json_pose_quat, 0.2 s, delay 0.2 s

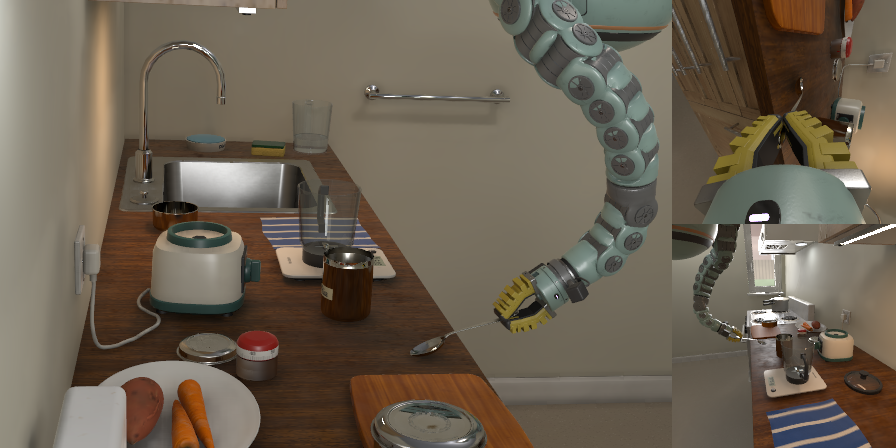R 316 71 974, 62 -54 -57, 42 -39 82, 0. Camera 1712 709 1563, -78 -55 -29, -59 81 6
{"arm": {"position": [0.316, 0.071, 0.974], "rotation": [0.418, 0.811, 0.359, 0.194], "gripper": 0.000}}

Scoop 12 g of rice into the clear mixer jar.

{"arm": {"position": [0.316, 0.071, 1.009], "rotation": [0.418, 0.812, 0.359, 0.193]}}
